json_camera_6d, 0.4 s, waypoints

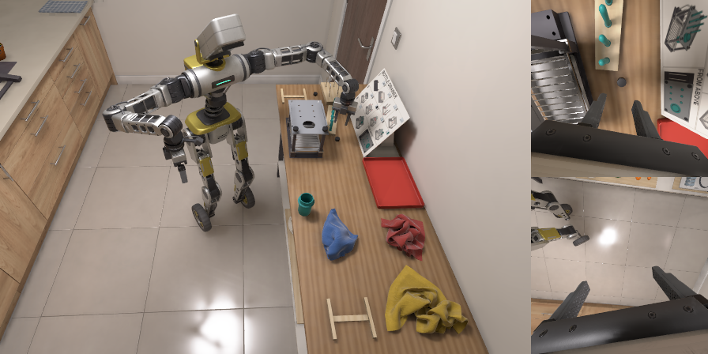R -321 -32 1278, -3 65 76, 37 71 -60, 110. L 386 -284 1719, -4 65 76, 94 29 -20, 46. Base. Camera 1238, 3 -65 -76
{"right": {"position": [-0.321, -0.032, 1.278], "rotation": [0.928, -0.264, 0.264, 0.372, 0.710, -0.598], "gripper": 0.110}, "left": {"position": [0.386, -0.284, 1.719], "rotation": [0.345, -0.701, 0.624, 0.938, 0.285, -0.198], "gripper": 0.046}, "base": [0.000, 0.000, 0.000]}

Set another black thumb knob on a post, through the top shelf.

{"right": {"position": [-0.321, -0.031, 1.278], "rotation": [0.928, -0.264, 0.264, 0.372, 0.710, -0.598], "gripper": 0.110}, "left": {"position": [0.387, -0.208, 1.809], "rotation": [0.330, -0.707, 0.625, 0.943, 0.271, -0.192], "gripper": 0.046}, "base": [0.000, 0.000, 0.000]}
